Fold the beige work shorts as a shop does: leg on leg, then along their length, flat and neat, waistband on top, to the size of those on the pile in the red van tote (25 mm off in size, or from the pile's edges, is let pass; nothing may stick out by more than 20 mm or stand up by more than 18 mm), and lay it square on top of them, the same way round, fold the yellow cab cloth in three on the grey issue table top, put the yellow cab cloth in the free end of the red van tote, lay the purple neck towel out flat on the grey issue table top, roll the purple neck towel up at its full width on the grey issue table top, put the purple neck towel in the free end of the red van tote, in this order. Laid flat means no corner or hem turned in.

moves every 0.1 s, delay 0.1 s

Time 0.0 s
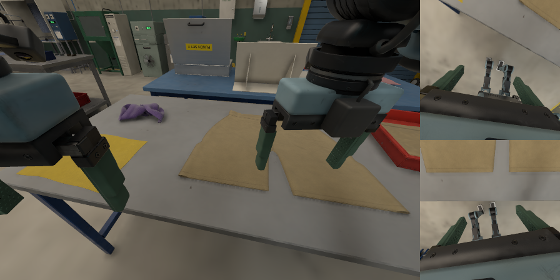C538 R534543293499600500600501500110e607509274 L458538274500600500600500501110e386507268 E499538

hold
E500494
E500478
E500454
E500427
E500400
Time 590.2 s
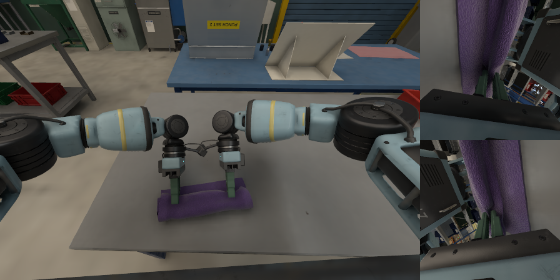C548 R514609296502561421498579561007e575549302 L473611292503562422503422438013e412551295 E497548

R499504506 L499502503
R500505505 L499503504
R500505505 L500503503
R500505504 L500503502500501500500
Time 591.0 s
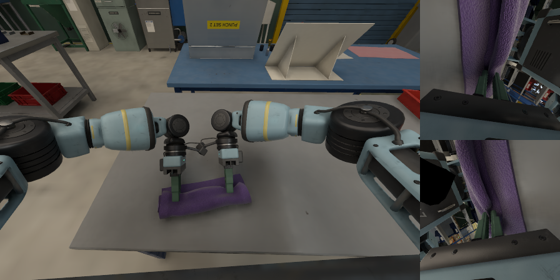C548 R514611299502561421497579561007e572551302 L473612294503562421502421438013e413552295 E497548

hold
R501497498502500500513 L500497498501500500511
R501492496e505489501 L500493496
R501493496 L500494497
Le500495501
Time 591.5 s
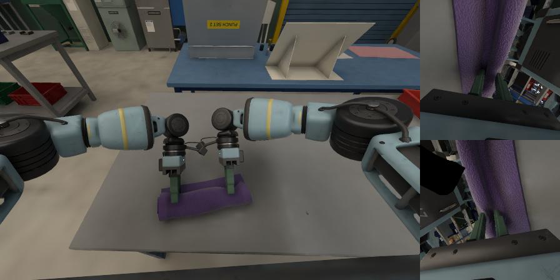C548 R514609298502562421497579562020e573549302 L473610292503562422502422438024e412551295 E497548

hold
hold
hold
hold
R500496496500500500518 L500495496500500500518
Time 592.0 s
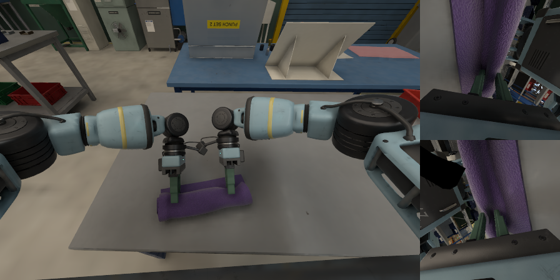C548 R514608298502562422497578562020e574548302 L473609292503563422502422438024e412549295 E497548

R501492493 L500491493
R501494495 L500493494
R500498498
hold
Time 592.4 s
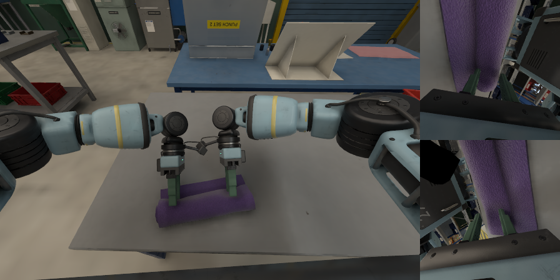C548 R514606296502562422497578562038e576546302 L473607290503563422502422437042e411548295 E497548

hold
hold
hold
R500498504500500500518 L500498504500500500514
R499496508 L500495508
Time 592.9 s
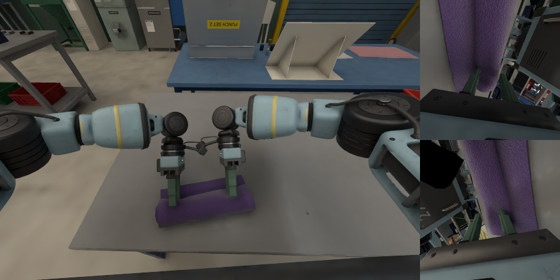C548 R514606296502562422498578562038e576546302 L473607290503563422502422437042e411548295 E497548

R499493510 L500493510
R499492511 L499492510
R500492510502500500500 L499492510502500500500
R500493509504500500500 L500492509504500501500
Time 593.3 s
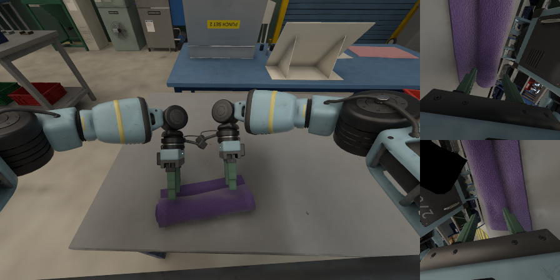C548 R514603300502562422497578562056e574546302 L473604294503563422502422437056e412547295 E497548

R500492508506500500500 L500492509506500501500
R500492508507500500500 L500492508507500500500
R500492507507500500500 L499492507507500500500e498487500
R499493506506500500500 L499492506506500500500e497487499
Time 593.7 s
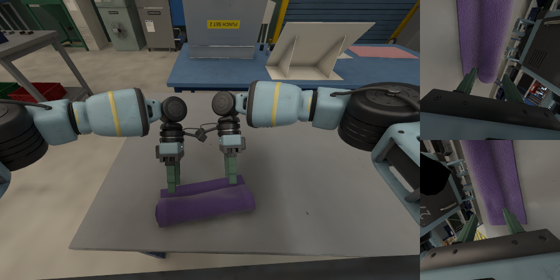C548 R514600304502569428498572569056e574542302 L473600298503570428502428431056e412544295 E497548

R499494505505500501500 L500494505505500500500
R500494504505500501500 L500495503505500500500
R500495502505500500500e503488499 L500495502505500501500
R500496501 L500496501
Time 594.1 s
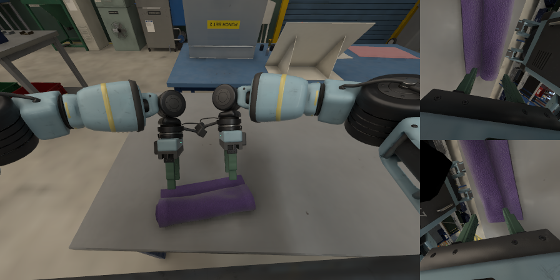C548 R514597306502575434497566575056e576538302 L473598300502575434503434425056e410539295 E497548

R500498500502500500500 L500498501502500500500
hold
R500500500500500500500
hold
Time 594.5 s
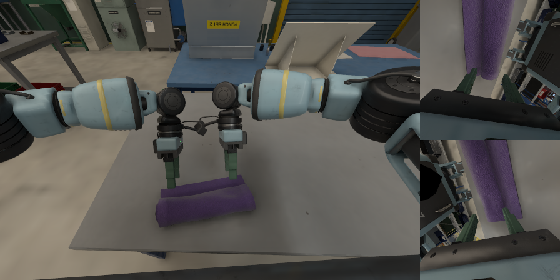C548 R514596306502576436497564576056e576535302 L473597300502577436503436423056e410538295 E497548

R500500500500500500496 L500500499500500500496
R500501497503499501500 L500500496503499500500
R501501494507498501500 L501500493507498501500
R501500491510498501500 L501499490510498501500
R501500489513497502500 L502499489512497501500
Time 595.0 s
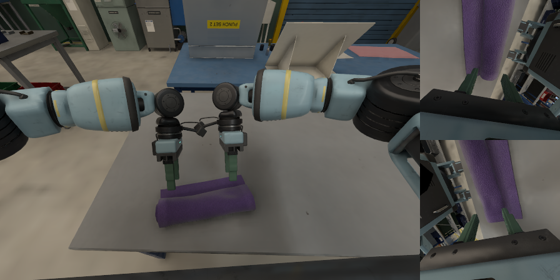C548 R514596305502579439496561579052e578534301 L473597299503580440504440420052e408536294 E497548

R501501488514497502500 L502500488514497501500e487484493
R501501488515496502500 L502501487515497502500e489480493
R501502488517496502500 L502500486516496502500
R501502487518496502500e508480494 L502500486517496502500
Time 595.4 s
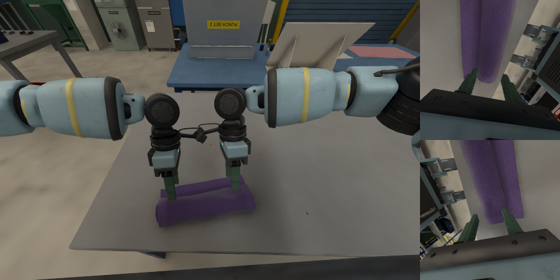C548 R514597300503590457491543590052e583529300 L474597294503590458509457410052e403530291 E497548

R502501488518496502500 L502500487518496502500
R502501489518496503500 L502501488518496502500
R502502490518497503500 L502502489518497502500
R502503490518498503500 L502503489517498503500
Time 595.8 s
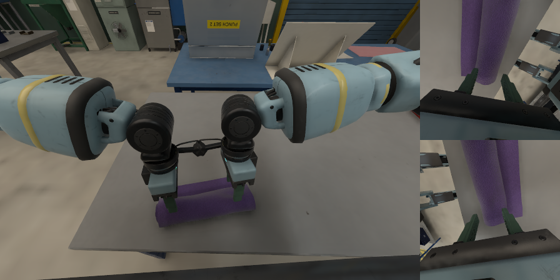C548 R514597295502599483484517597052e587521297 L475597288502599483516483403052e401522289 E497548

R502506491517499503500 L501507490517499503500
R502509492516500503500e497492499 L501510491516500503500
R502512493514500503500e492494500 L501511493514500503500
R501511494512500503500 L501512494513500503500
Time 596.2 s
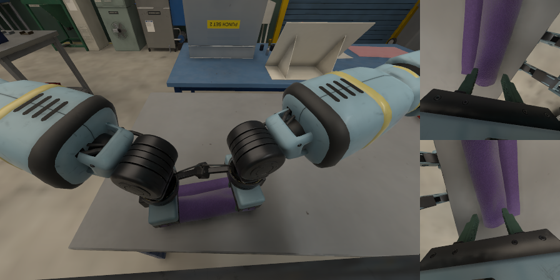C548 R515600291499600509483491598052e587516296 L476600284498600509518509402052e406517290 E497548

R501510495510500502500 L501511495511500502500e521499507
R500508496508500502500 L501508496508500501500e518499505
R500505498505500501500 L500505498504500501500
hold
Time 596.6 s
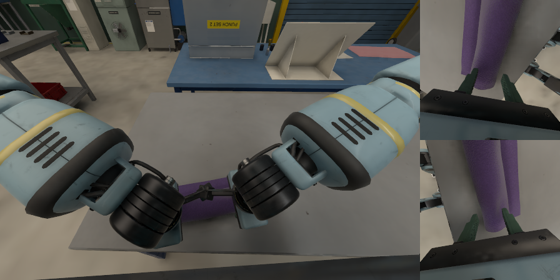C548 R516604288495597524483475595052e584516297 L476605282496597525517526405052e415516292 E497548

hold
hold
R500501501500500500507 L500501501500500500507
R499503502499500500500 L500503502
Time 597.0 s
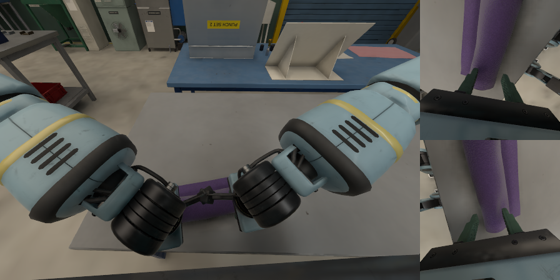C548 R516605288495596526483474595052e583517297 L476605282495596526517527405052e416517293 E497548

R499506503 L499506503499500500500
R500507503499500500500 L499507504
R500508503498500500500 L499508504498500499500
R500508502498500499500 L500508502
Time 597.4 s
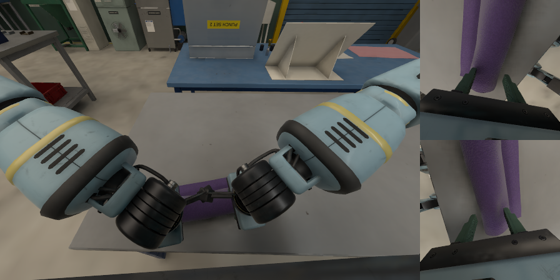C548 R515607289495597524483475595059e583518297 L476608283495597525517526405059e415518293 E497548

R499509501 L500509501499500500500
R499509501499500500500 L500509501499500500500
R500509501 L500509501
R500508501499500500500 L500508501499500500500
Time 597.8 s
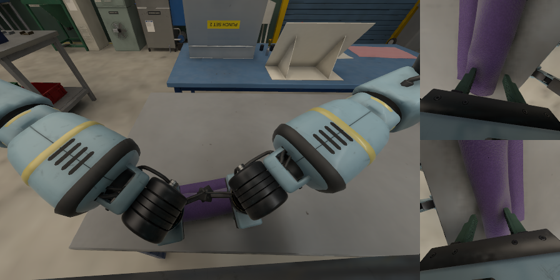C548 R515611290496597522483477596059e582521298 L476612284496597523517524404059e415521294 E497548

R500507500 L500508500
R500505500499500500500 L500506500499500500500
R500503500 L500504500
hold
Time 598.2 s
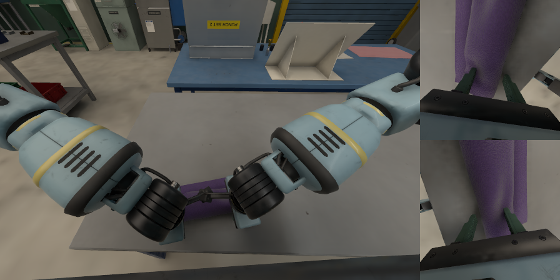C548 R515614290496598521483478596059e582524299 L476614284496597522517523404059e415524294 E497548

hold
R500501502499500499483 L499502502498500499482
R499502504 L499503504
R499502506501500500500 L498503505501500500500
R499502506504500501500 L498503505504500501500
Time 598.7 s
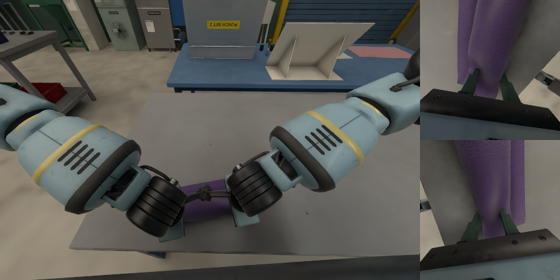C548 R515614291496598521483479596043e582524299 L476614285497598522517522404043e414524294 E497548

R500502505504500501500
L499503503501500501500
hold
R500501501
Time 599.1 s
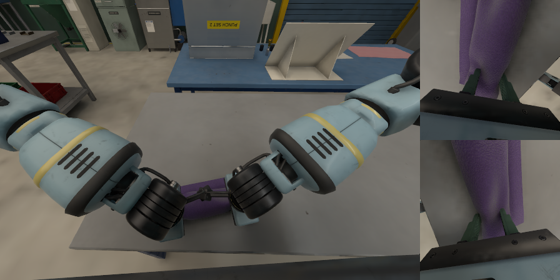C548 R515614293495597525483474595043e582524299 L475614286496597526517526405042e415524295 E497548

R500501501500500500492 L499503502500500500492
R499501504504500501500 L499502504504500500500
R499501506508500502492e495499501 L498502506508500501492
R499501506510500502500 L498502506510500502500
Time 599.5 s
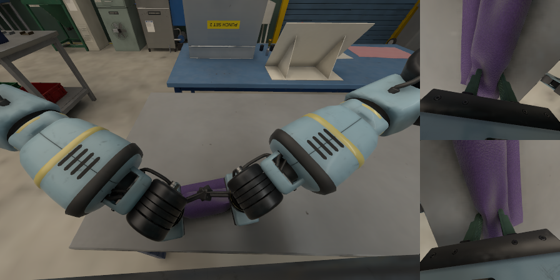C548 R515614293495596528483472595035e582524299 L475614287495596528517529406036e415524295 E497548

R499500505510500502492 L499502505509500502492e516500503
R499500504506500501500 L499502504506500502500
R500501502502500500492 L499502502502500501492
hold
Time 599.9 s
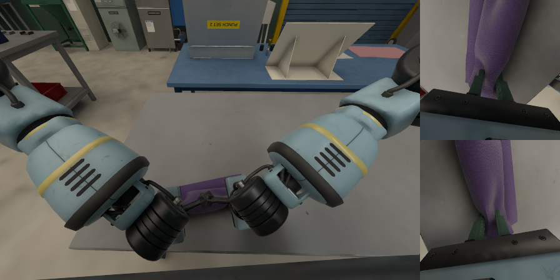C548 R514613295493592539484460590023e579524300 L475614289493591540516541410027e420523296 E497548

R500502501500500500492 L499503501500500500492
hold
hold
hold
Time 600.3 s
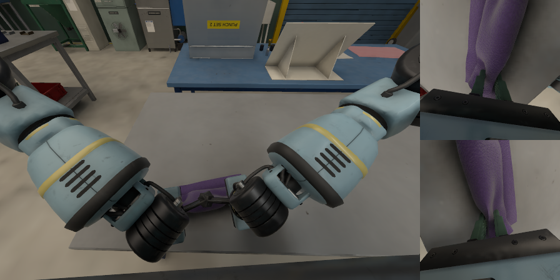C548 R514613295492591540484460590017e579524300 L475614289494591541516541410021e421523296 E497548

R500502501500500500493 L498503501499500501492
hold
hold
hold
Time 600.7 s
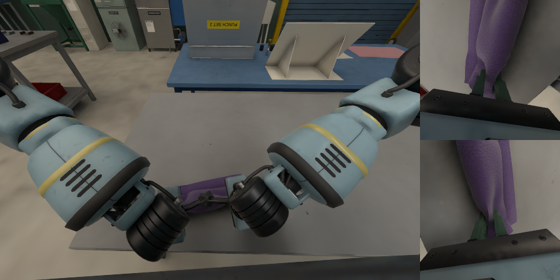C548 R514613295492591540484459590017e579524300 L475614289493591540516541410020e421523296 E497548

R501500501498500499500 L499501500498500500490
R501498501497500499500 L499498501497500499490
R501496502495500499500 L498497501495499499491
R501495502494500499490 L498496501494499500491
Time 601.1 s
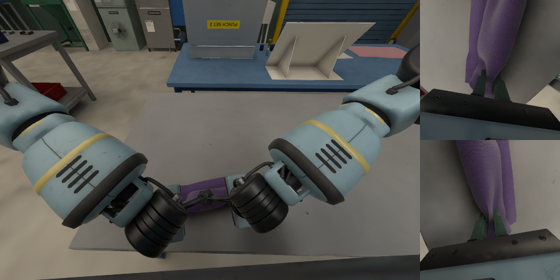C548 R514612295493593537484462591016e580523300 L475613289494592538516538409017e419522295 E497548

R500495501494500498500 L498496500493500500492
R500495501494501498500 L499495500493500499492
R500494501491501498493 L499494500492500498492
R501494501489500498493 L499494500490500498500
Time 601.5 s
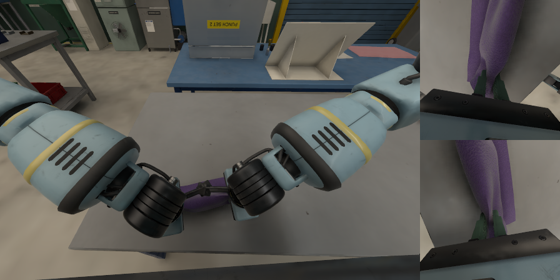C548 R514610296495596528484471594014e582520298 L475610289495596529517529406015e415520293 E497548

R501495500489500497493 L500494501488500498500
R501495500488500497500 L500494501487500498500
R501495500487500497500 L499495500487499498500
R500495500486500497500 L499496500487499497500
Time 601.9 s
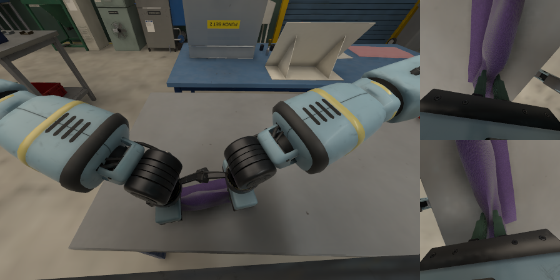C548 R514608296498599512483488598014e584519297 L475608289498599512517512402015e409519291 E497548

R500497501486500497500 L500497501487500497500
R500498501486500497500e499506502 L500498501486500498500
R501499501485500497500 L500499501485500498500
R500499500484500497500 L499499501485500497500
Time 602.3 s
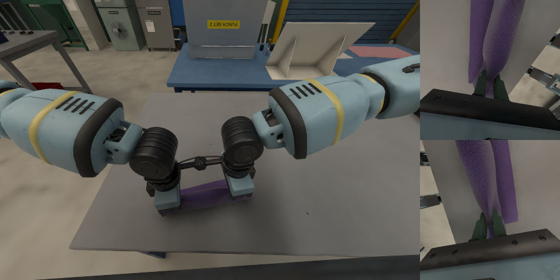C548 R514606296501600492482509598014e585521298 L475607289501600492518491402015e404522290 E497548

R500500500484500497500 L499499501485500497500e495512501
R500499501484500497500 L499499501484500497500
R500499502484500496500 L500499502484500497500
R500499502485500496500 L500500502485500497500
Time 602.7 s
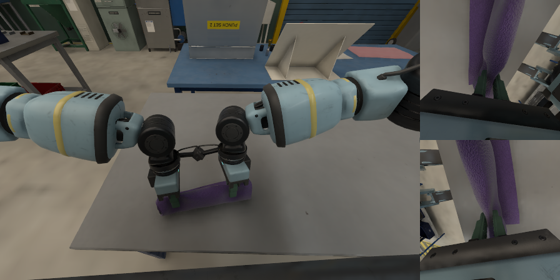C548 R514606297505595468483532593014e583527300 L475607290506595469516469406015e402528291 E497548

R500498502486500497500 L499499502485500498500
R500499502486500497500 L499499501486499498500
R500500502486500497500e487511504 L500499502487500498500e505510503
R500500502487500497500 L499500502487500498500
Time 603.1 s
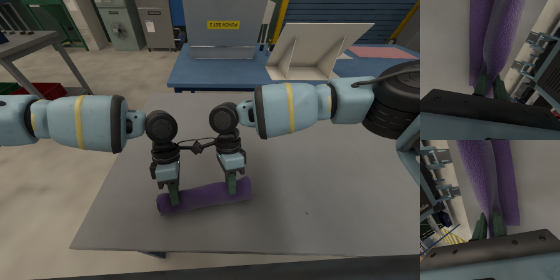C548 R514606298508586449485551584014e579533301 L475606291509586450515449415014e402535291 E497548

R500500502488500497500 L499501502488500498500
R500501502489500498500 L500501502489500498500
R500502502490500498500 L500502502489500498500
R500502502490500498500 L499502502490500498500
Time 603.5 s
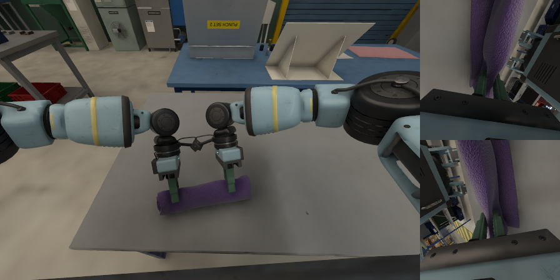C548 R514606299511576435486565574014e574537302 L474606292511576436513435425014e404539293 E497548

R499502502491500498500 L499502502491500498500
R499502502492500498500 L500501502492500499500
R500501502493500498500 L500502502493500499500
R500501502494500498500 L500501501494500499500
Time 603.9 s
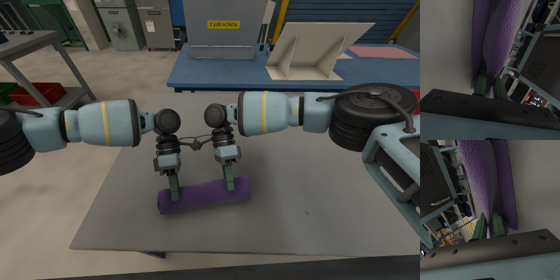C548 R513607300512567426488575566014e570543303 L474607293513567427512426434014e406545293 E497548

hold
L500500500
hold
hold
R500500502499500500500 L499501501499500500500
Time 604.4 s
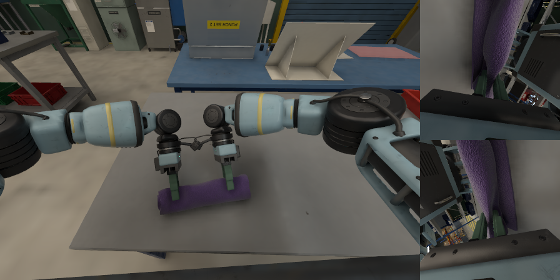C548 R513607300513564424489577563014e567545303 L474607293513564425511424437014e407546294 E497548

R500501504 L499502503498500500500
R499503505498500499500 L499503504
R499504506 L499503504498500500500
R499505506 L499504504
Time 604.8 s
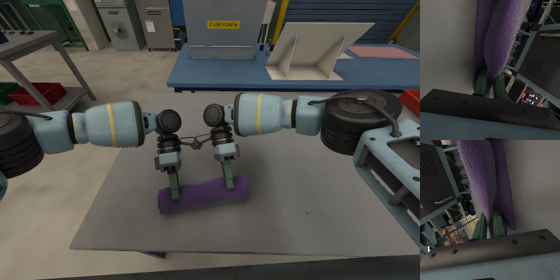C548 R513607301513563423489578562014e566546303 L474608294513563424511423438014e408547294 E497548

R499506506499500500500 L499505503e503501501
R499506505 L499506503e503501501
R499506505 L500505503e503502501
L500504501e503502501
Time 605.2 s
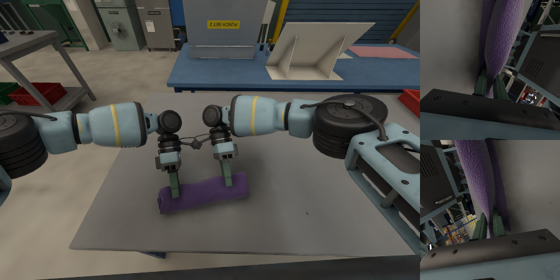C548 R513609304513562422489579561014e563548303 L474610296514563423511422438014e410548294 E497548

hold
hold
hold
R501496497500500500513 L500496497500500500514
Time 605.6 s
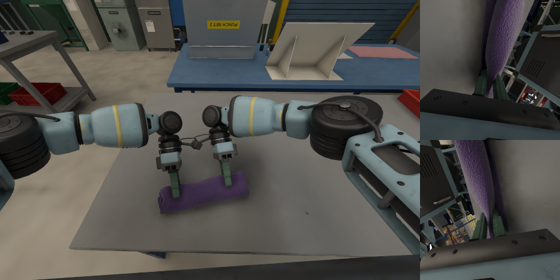C548 R513610305513562422489579561014e562549303 L474611296513562423511422439014e410549294 E497548

R501493495e504491501 L501493495
R501494496e503492501 L501494496
L500498499500500500497
hold
